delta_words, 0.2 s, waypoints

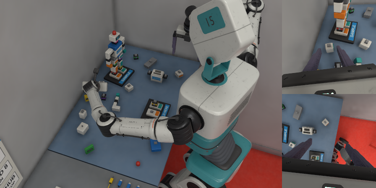R 251 1141 1294, 0 100 1, 94 0 -34, 128. L -227 1325 1241, 5 68 73, 100 0 -7, 59. Base. Camera 1389, 0 75 66, 100 -1 0

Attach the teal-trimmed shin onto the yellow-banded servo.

R right 0 tipright 1 close 1 L right 4 down 15 away 14 tipaway 0 B500500500
